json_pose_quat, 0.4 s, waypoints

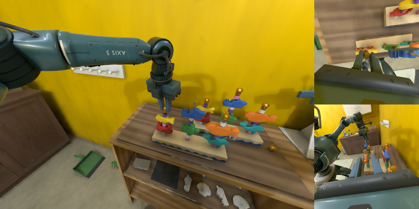R 358 -448 275, 25 96 -15, 97 -25 1, 27. L 465 -55 184, 16 -14 -98, -67 -74 0, 20. Base. Camera 119 -4 410, 86 -4 -52, -5 -100 0
{"right": {"position": [0.358, -0.448, 0.275], "rotation": [0.396, -0.598, -0.468, -0.517], "gripper": 0.027}, "left": {"position": [0.465, -0.055, 0.184], "rotation": [0.038, 0.927, -0.359, 0.100], "gripper": 0.020}, "base": [0.000, 0.000, 0.000]}

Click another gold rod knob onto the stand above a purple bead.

{"right": {"position": [0.359, -0.448, 0.275]}, "left": {"position": [0.465, -0.055, 0.170], "rotation": [0.038, 0.927, -0.359, 0.099], "gripper": 0.000}}
